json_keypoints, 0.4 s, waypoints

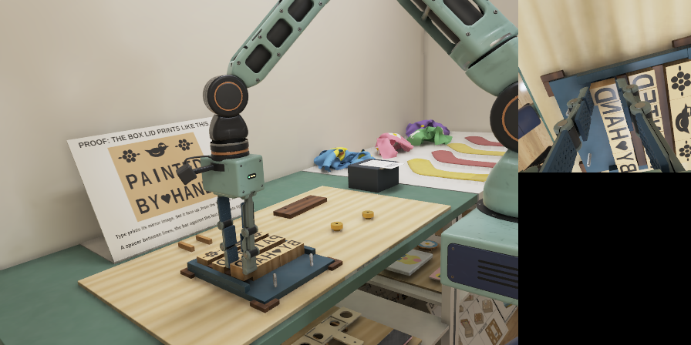R 404 272 68, 0 1 -100, 100 0 0, 33. Base. Camera -134 728 379, 70 -68 -22, -71 -70 -8
{"arm": {"points": [404.3, 271.2, 188.0, 377.8, 271.8, 68.0, 430.7, 272.1, 68.0]}, "base": [0.0, 0.0, 0.000]}

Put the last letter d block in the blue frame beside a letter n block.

{"arm": {"points": [405.4, 271.1, 177.6, 382.0, 271.7, 57.6, 429.1, 271.9, 57.6]}, "base": [-0.2, 0.1, 0.000]}
